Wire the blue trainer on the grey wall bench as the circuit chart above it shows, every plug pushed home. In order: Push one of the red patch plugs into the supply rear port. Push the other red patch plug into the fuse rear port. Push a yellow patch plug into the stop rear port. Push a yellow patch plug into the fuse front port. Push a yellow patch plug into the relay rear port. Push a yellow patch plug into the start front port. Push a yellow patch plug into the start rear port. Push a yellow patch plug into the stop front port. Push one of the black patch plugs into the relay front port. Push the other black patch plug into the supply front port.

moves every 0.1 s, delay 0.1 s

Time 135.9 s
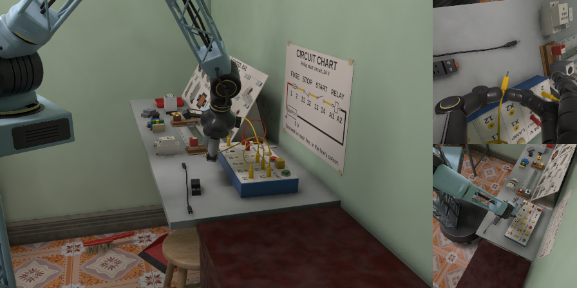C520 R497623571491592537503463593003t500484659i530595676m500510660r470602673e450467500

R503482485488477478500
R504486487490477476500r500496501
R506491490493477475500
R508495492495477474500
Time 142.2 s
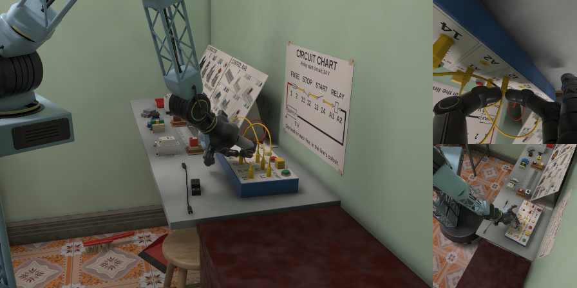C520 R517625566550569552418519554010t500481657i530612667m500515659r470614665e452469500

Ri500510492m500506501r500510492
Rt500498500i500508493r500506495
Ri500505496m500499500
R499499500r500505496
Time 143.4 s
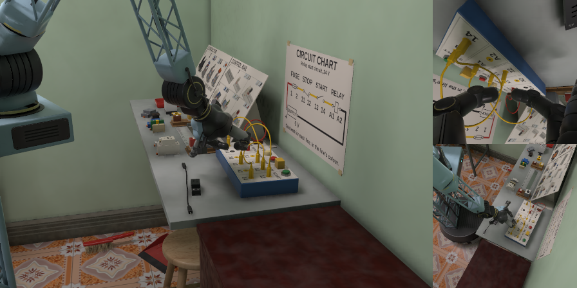C520 R510616558544575549415518549020t500477658i530625657m500521660r470625656e439459496

R492499490492496507500e486503471
R492499489492496506500e487510460
R494501491492496505500e491521449
R496501492493497504500e492530441
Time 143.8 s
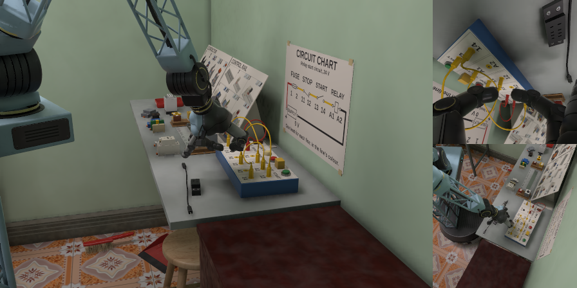C520 R507616554534584541411516542020t500477658i530625657m500521660r470625656e433463481

R497499492494498503500e493528451
R497498493495498503500e495518470
R495500496495497504500
R495501496494497504500
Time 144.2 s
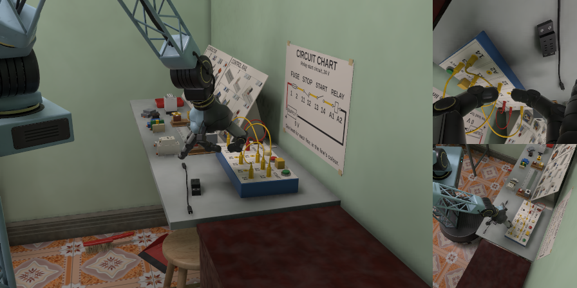C520 R505616551529589535408515537020t500477658i530625657m500521660r470625656e431471466

R496501494494497503500e501500502
R496501494494498503500e501496506
R495501495494498504500e501496507
R491501488487494507500e504488520
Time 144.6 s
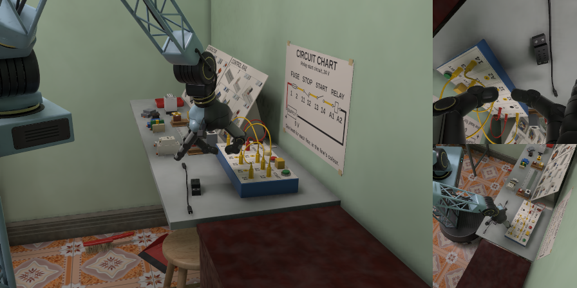C520 R503616548523593528406513532020t500477658i530625657m500521660r470625656e431471468

R483502477476489510500e510483534
R478503472469487512500
R479503470467488511500
R480503471467488508500
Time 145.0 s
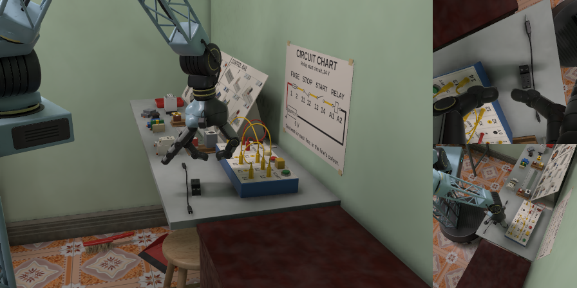C520 R494618536506600493401507511020t500477658i530625657m500521660r470625656e437464483

R481502473468488506500e522494548
R481503473469489504500e526502544
R482508473470490503500e531510542
R483516476473491501500e537520538
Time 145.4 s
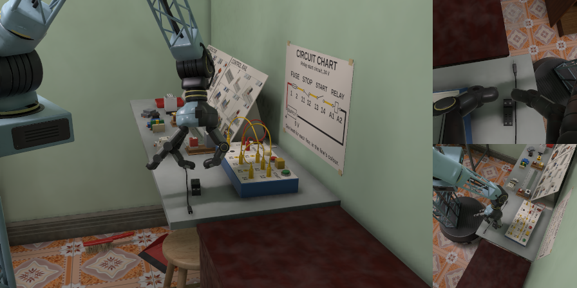C520 R486620523504588452400501492020t500477658i530625657m500521660r470625656e447464501

R486527481478492500500e542532530
R489533485484495500500e542537522
R493533491491497500500e534535514
R496526496495498499500e524527509
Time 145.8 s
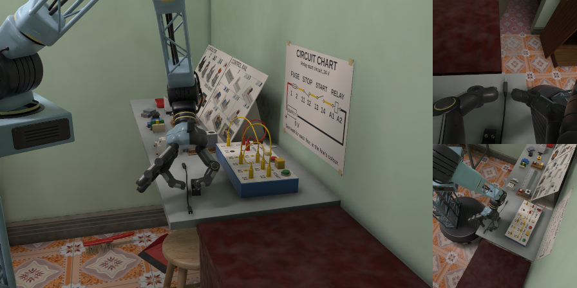C520 R482632516509575434401497484020t500477658i530625657m500521660r470625656e462477510

R497516498
R499508499
hold
hold
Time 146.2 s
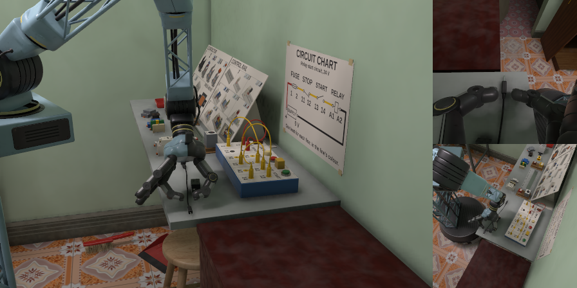C520 R481636516510573433402498483020t500477658i530625657m500521660r470625656e466482511

hold
R500501500
R500503500
R500504500500499500500
R500505500
R499506500500499500500
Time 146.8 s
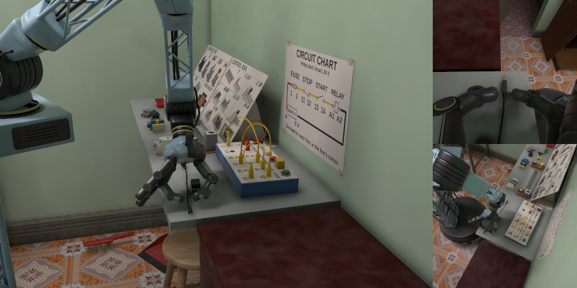C520 R481638515511573433402498482020t500477658i530625657m500521660r470625656e467483511

R500506500
R500505500
R500505500
R500505500
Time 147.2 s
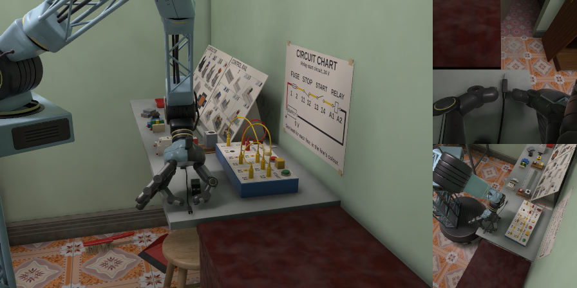C520 R481640515511573433402498481020t500477658i530625657m500521660r470625656e469485512

R500504501
R500503501
R500502500
R500502499
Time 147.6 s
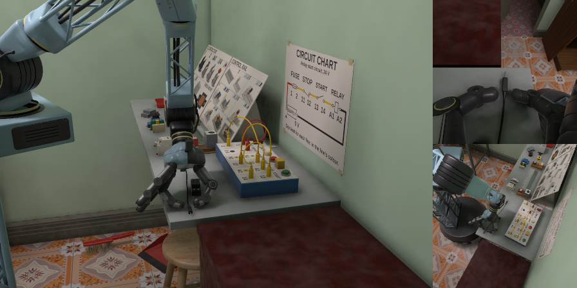C520 R481642516511573433402498481020t500477658i530625657m500521660r470625656e470487512

R499503500
hold
R500500500
Rt500500501
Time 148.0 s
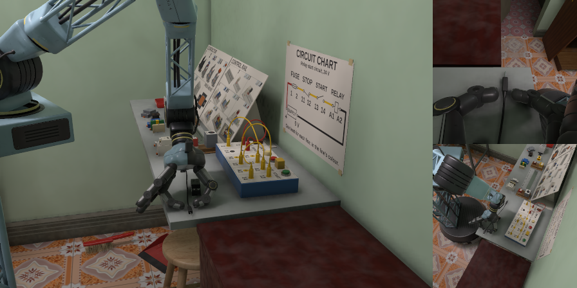C520 R481642516511573433402498481020t500477657i530625657m500521660r470625656e470487512

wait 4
Rt500502500m500498500
R499500500t500504500m500495500
Rt500504500
Rt500504500m500495500
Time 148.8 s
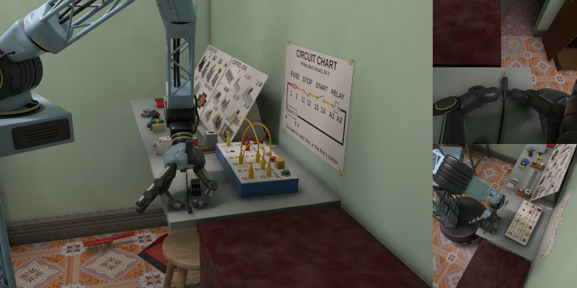C520 R481642516511573433402498481014t500480657i530625657m500517660r470625656e470487512

Rt500503500m500495500
Rt500503500m500495500
Rt500503500m500495500
Rt500504500m500495500
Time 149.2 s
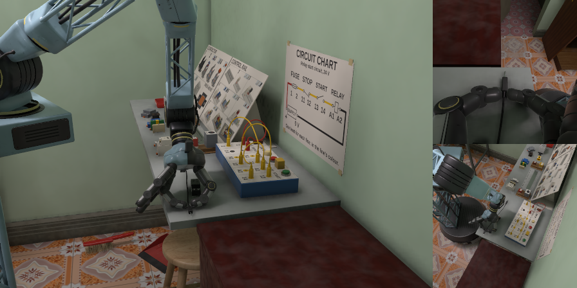C520 R481642516511573433402498481005t500483658i530625657m500512660r470625656e470487512

Rt500504500m500495500
Rt500502498i500499501m500495497r500498502
Rt500507495i500496504m500487491r500493506
Rt500511492i500492507m500480486
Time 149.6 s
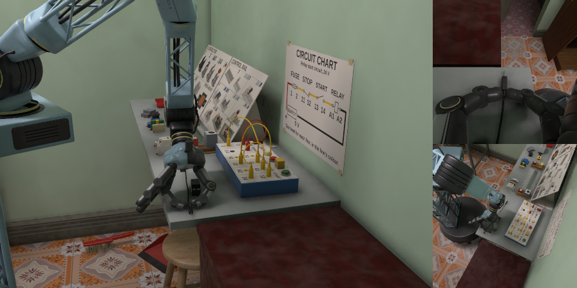C520 R481642516511573433402498481004t500484658i530624658m500511661r470623658e470487512

R500499500t500509495i500491508m500485490r500493506
R500497500t500505497i500492507m500490494r500492506
R500494500i500491507r500492506
R500490500i500492505r500492506
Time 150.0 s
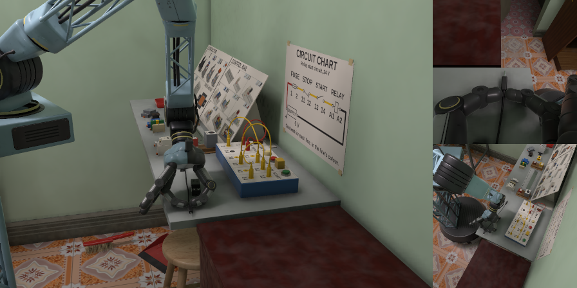C520 R481641516511573433402498481004t500484658i530614666m500511660r470614666e469485512

R500487500r500492505
R500484500i500498501r500492505
R500483500
R500483500r500493504e489486497
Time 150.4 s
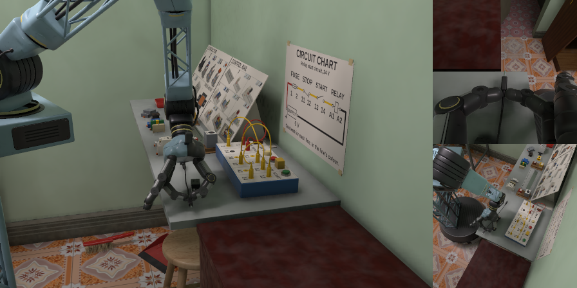C520 R481634516511573433402498481004t500484658i530603673m500511660r470605671e464479513

R500487500
R500493499
R500498500r500496502
hold
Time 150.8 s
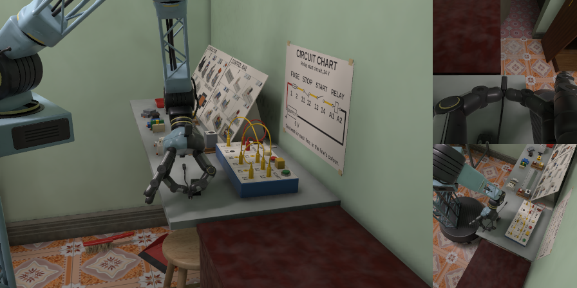C520 R481631515511573433402498481004t500484658i530603673m500511660r470599675e462476512

hold
R496490499504501501500
R492479499508503501500
R489470497511504501500t500506496m500489493r500498500
R488467498513504502500t500508495m500487491e447458477
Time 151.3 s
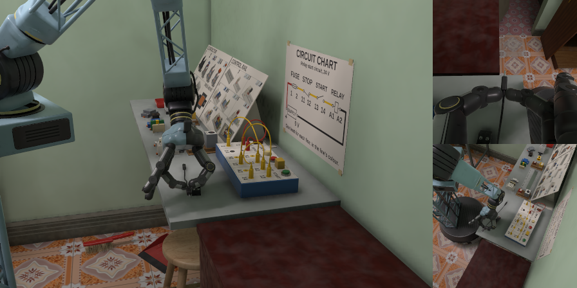C520 R479625515509578438401498484004t500484658i530603673m500511660r470598675e451466508

R488465497514504502500t500509494m500485490r500498500e440459478
R490468498515505502500t500510494m500483489r500499501e442462487
R497474503516506502500t500512492m500481487e449469492
R503478506517506502500t500513491m500479485e457478489
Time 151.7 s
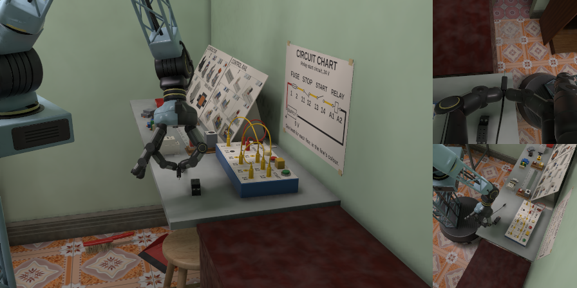C520 R474611515503589455400499490004t500484658i530603673m500511660r470596676e428450502

R506480507518505501500e463485483
R515485514521506501500t500515491m500477485
R527491522526508500500
R534497525528509499500
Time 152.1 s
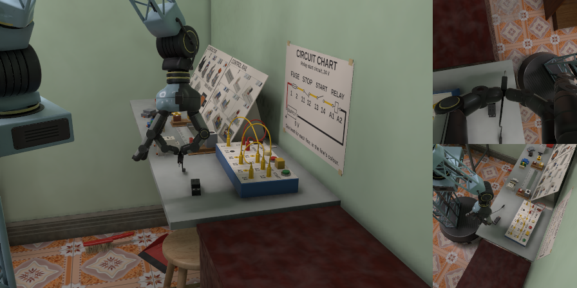C520 R479604521499598481400499499004t500484658i530603673m500511660r470595677e417448491

R532500523527509498500
R529502523527508498500
R527507520527508496500
R523512517526508495500e503543445
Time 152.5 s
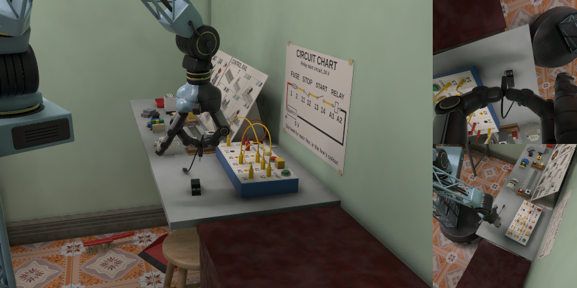C520 R492604532502598519401499512003t500484658i530603673m500510661r470595677e419462468

R519514516524507495500e503541454
R516514515521506495500e503540459
R514514511518506495500
R512514510517506495500
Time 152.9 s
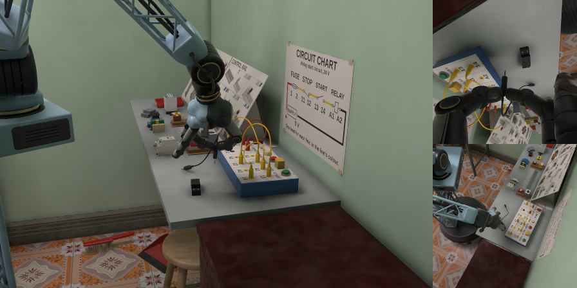C520 R500610539511587548402501522003t500484658i530603673m500510661r470595677e421478451

R512514511517506495500
R515514512516505495500
R518514513514505496500
R519512512509503497500
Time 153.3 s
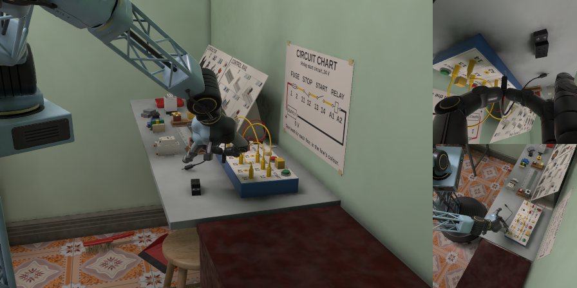C520 R506615545521573565404501529003t500484658i530603673m500510661r470595677e421501435

R518508511505502498500e510534489
R517506510503501498500t500513492i500504497m500479486r500499500e510525494
R515505508502501499500t500510494i500503498m500484490r500498500
R513503507501501499500t500508495m500487492
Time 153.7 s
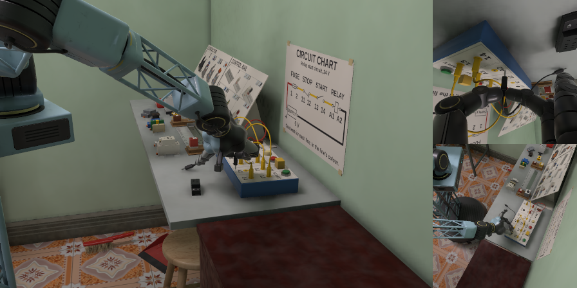C520 R514619549524567570405501532003t500484658i530602674m500510661r470594677e426512433

R510501506t500507496i500505497m500489493
R509501504r500501500
R508501504
R506500503
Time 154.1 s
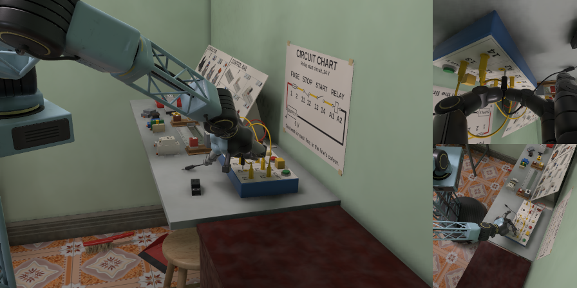C520 R519619551525567570405502533003t500484658i530605672m500510661r470594677e430514435

R503500502
hold
hold
hold
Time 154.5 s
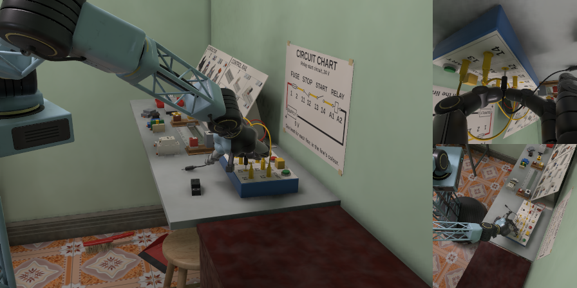C520 R520620552525567570405502533003t500484658i530606672m500510661r470594677e431514435

hold
hold
hold
R500500501499500499500
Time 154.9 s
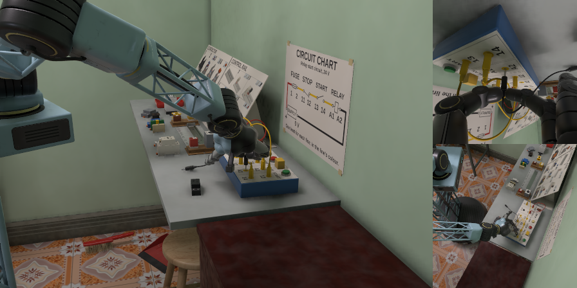C520 R520620552525567570405502533003t500484658i530606672m500510661r470594677e431514435

R500501501497500499500
R500502501
R500503501
R500504500
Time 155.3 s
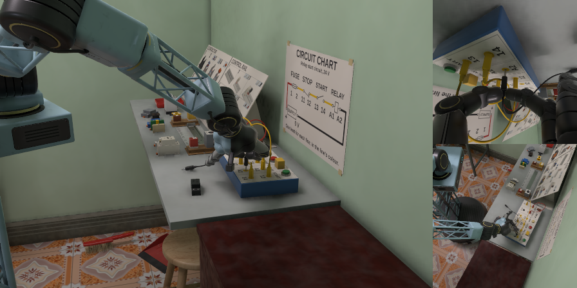C520 R520621552526568568405503533003t500484658i530606671m500510661r470594677e432511437

R500504501
R499504501
R499505500i500502499
R500507500t500509495m500486492r500501499
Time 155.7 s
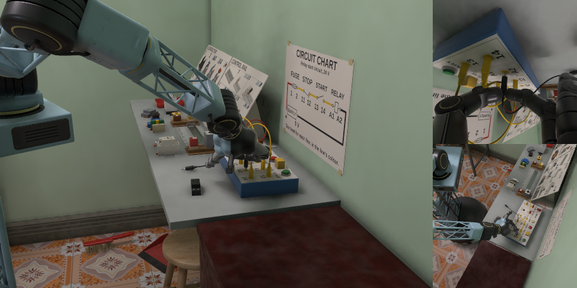C520 R520622552526568568405504532004t500484658i530606671m500510660r470594677e433512437

R500507500t500510494m500484491
R500507500t500512493m500482489
R500508500t500513492m500480487
R500509501t500515491m500478485
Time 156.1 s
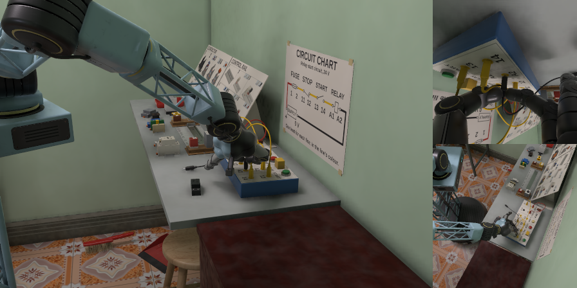C520 R520624552526568568405504532004t500484658i530608670m500511660r470595676e433513437

R500509501m500477485
R500508500
R500509501
hold
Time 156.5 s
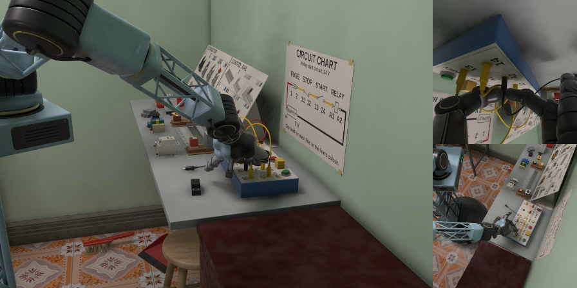C520 R520624552526568568406504533004t500484658i530608670m500511660r470595676e434514437

R500501500
hold
hold
hold
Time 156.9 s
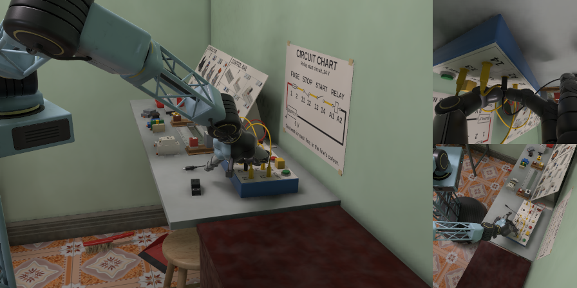C520 R520624552526568568405503532003t500484658i530608670m500511661r470595676e433513437

hold
hold
R500500500
hold
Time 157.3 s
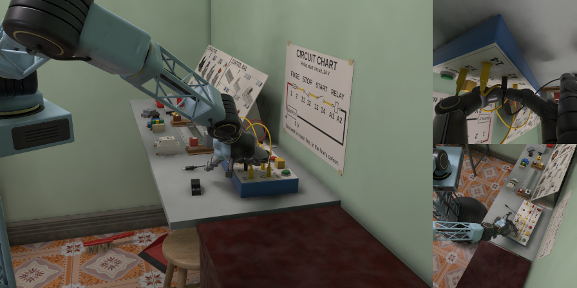C520 R520624552526568568405503532003t500484658i530608670m500511661r470595676e433513437

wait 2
Rt500514491m500478485r500501500
R500501501t500507495i500506495m500488491r500511495
Rt500498498i500508494m500502497r500522488
Rt500493500i500515488m500510499r500522486
Rt500492500m500511500r500520485
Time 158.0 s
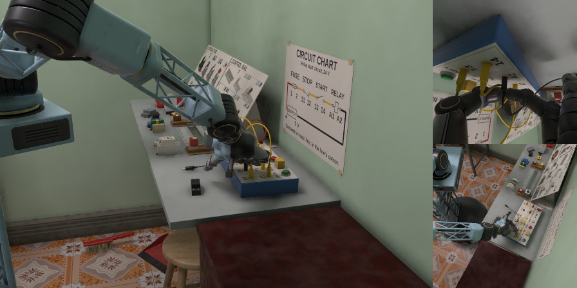C520 R520624552526568568405503533004t500484657i530613666m500511659r470610669e434514437

Ri500509492
Rt500497501m500504501r500510491
Rt500499500
Rr500505496
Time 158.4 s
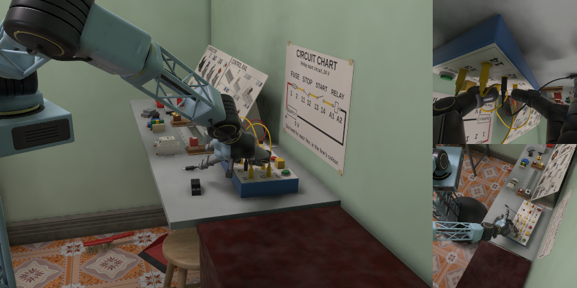C520 R520625552526568568405503533021t500477658i530624657m500521660r470621660e434514437

R500499499m500499500r500505496
R499496498r500503497
R497492494r500500499
R495487491
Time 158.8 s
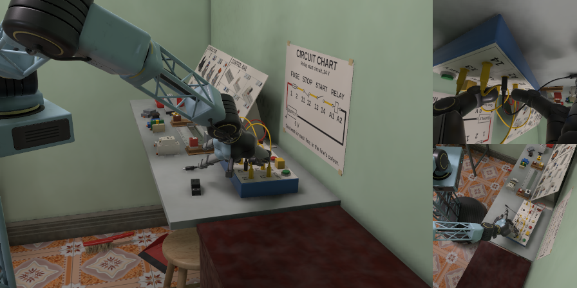C520 R520623552526568568406503533021t500477658i530624657m500520660r470624657e432513436

R493482488499501500500r500503497
R492482490497503501500
R491488498495506503500r500505496e496460518
R491495505493508504500r500505496e505452531
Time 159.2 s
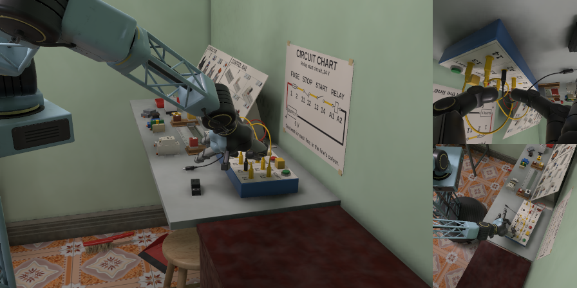C520 R517617547528571565407503536021t500477658i530624657m500520660r470622659e427501439

R491497507492509504500r500503497e509446542
R490497508492509505500r500500499e510446549
R490499509492510505500r500501499e511449554
R492501509491510505500e512452558
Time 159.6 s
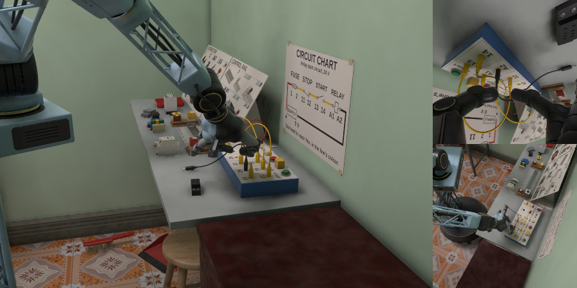C520 R513616550530579553412501548020t500477658i530624657m500520660r470622659e431480458

R492500509492509505500r500505496e511455562
R492500510492509506500r500503497e509459565
R492500510492510506500r500501499e506465564
R492500509492510506500e504470561
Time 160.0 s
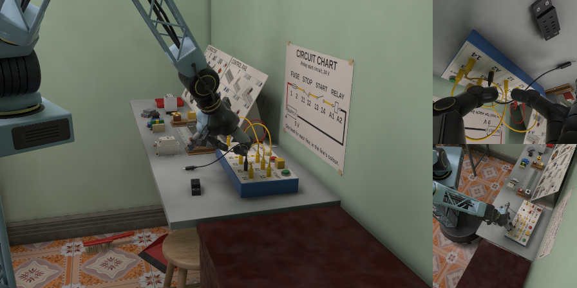C520 R509616554530587540420501560020t500477658i530624657m500520660r470625657e435463483

R491500509492509506500e503475557
R491501509492509507500e502480553
R491501510492510508500e502484550
R490501512492512509500e502488547
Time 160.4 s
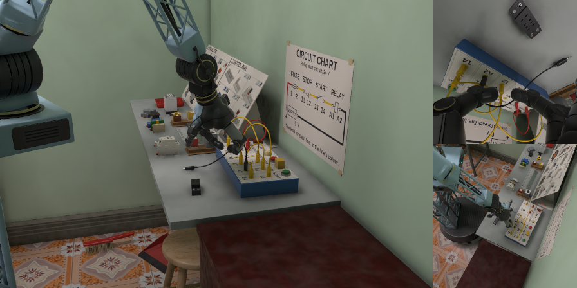C520 R506617557527593526429500571020t500477658i530624657m500520660r470625657e436455505

R488501514492514511500e503492541
R487501515491515512500e505497533
R485502517490518515500e511503528
R482503520490522519500
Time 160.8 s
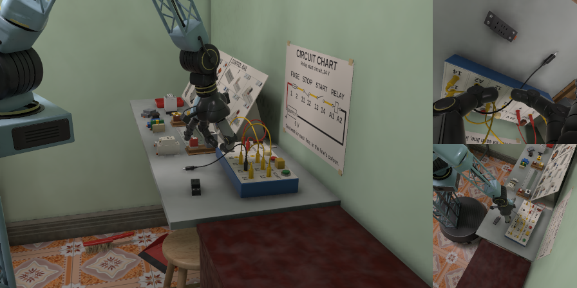C520 R500617562515598510446499584020t500477658i530624657m500520660r470625657e438453520

R480503523491524522500
R479503524492524524500
R479506524495523524500
R480511523497522522500
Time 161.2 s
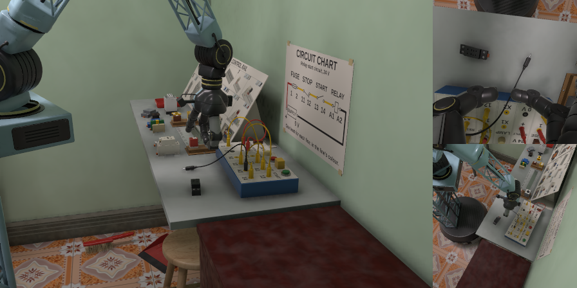C520 R491619572485599498479499598020t500477658i530624657m500520660r470625657e449460527

R482519519499518518500
R485527516500513514500
R490531510501509510500
R495529506501505506500
